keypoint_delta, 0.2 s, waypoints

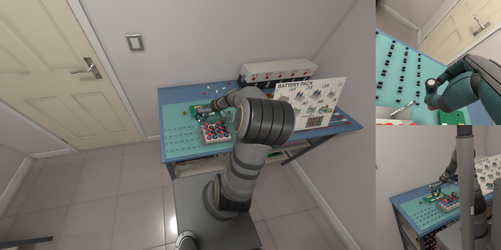R 63 528 439, -15 99 1, -94 -14 30, 6, tips 13 26 104, 14 52 105, 5 38 53. Base. Camera 652, 0 79 61, 100 0 0

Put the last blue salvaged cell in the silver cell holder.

R541495525466490453480491456t501509497i501491497m500500499 B500500500
